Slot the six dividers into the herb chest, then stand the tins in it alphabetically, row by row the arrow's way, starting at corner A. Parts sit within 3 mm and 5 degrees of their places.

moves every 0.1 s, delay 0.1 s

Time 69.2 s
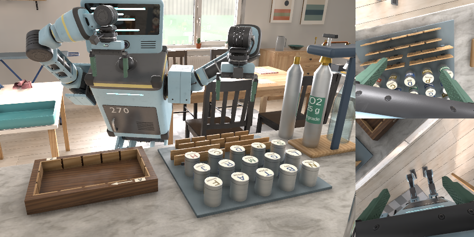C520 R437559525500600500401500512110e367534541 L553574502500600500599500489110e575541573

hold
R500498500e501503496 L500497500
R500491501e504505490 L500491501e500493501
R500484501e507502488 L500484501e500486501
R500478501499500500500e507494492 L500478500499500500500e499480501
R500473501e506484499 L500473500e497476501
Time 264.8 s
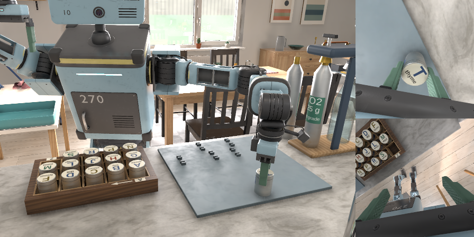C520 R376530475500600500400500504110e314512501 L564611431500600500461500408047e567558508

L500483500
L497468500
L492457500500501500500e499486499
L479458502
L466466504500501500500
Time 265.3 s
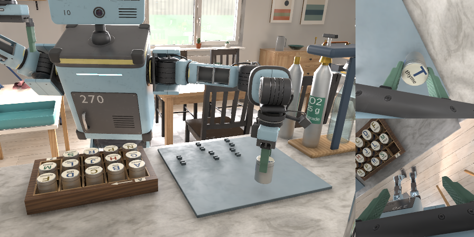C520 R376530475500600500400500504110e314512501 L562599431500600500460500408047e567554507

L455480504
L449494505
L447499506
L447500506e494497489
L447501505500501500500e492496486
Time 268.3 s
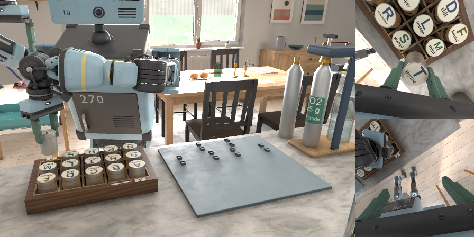C520 R376530475500600500400500504110e314512501 L404591450500600499456499410047e479544462

hold
hold
L501507500
L501517501
L501528501
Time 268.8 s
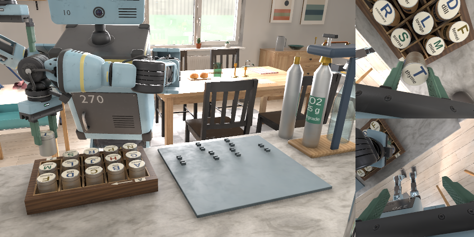C520 R376530475500600500400500504110e314512501 L404593450500600499456499410047e479545462

L500534500
L500534500e499515498
L500528500
L500519500
L500511500
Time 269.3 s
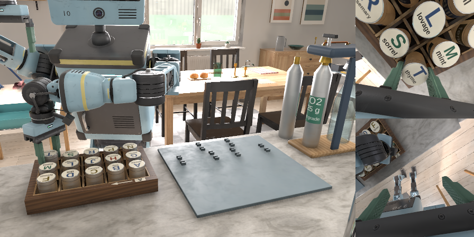C520 R376530475500600500400500504110e314512501 L404610450500600499455500410047e480553461

hold
hold
hold
L500500500500500500512
L500497500500500500522
L500484500
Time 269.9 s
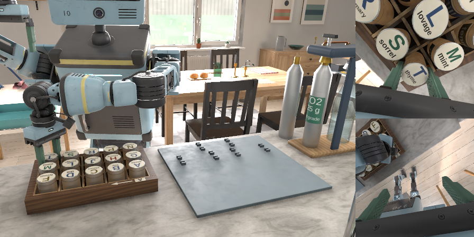C520 R376530475500600500400500504110e314512501 L404612450500600499455499410047e480555461

L501470501500500500514
L507463507
L514463515500500500507e515477501
L522466522
L526470527500500500506
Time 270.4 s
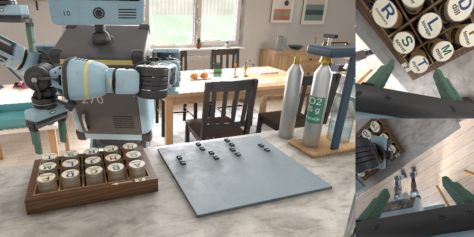C520 R376530475500600500400500504110e314512501 L408595454500600499455499410083e486544461

L524475526
L520479522500500499500
L514486515
L508491509
L504496504
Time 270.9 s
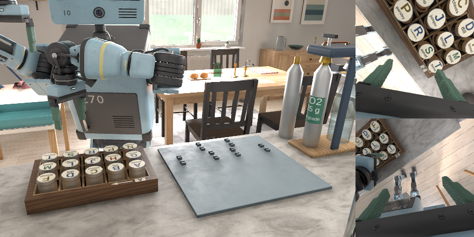C520 R376530475500600500400500504110e314512501 L419584466500600498456499410089e495539462

hold
hold
hold
hold
hold
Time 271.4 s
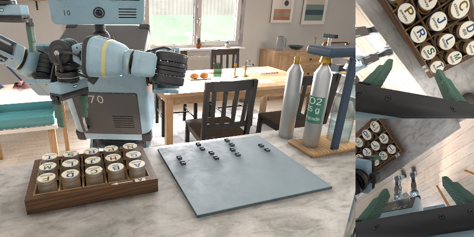C520 R376530475500600500400500504110e314512501 L419583466501600499456499410089e495539462

L500500500
hold
hold
hold
hold
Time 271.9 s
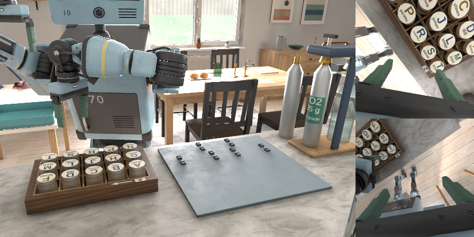C520 R376530475500600500400500504110e314512501 L419583466501600499456499410089e495539462

done
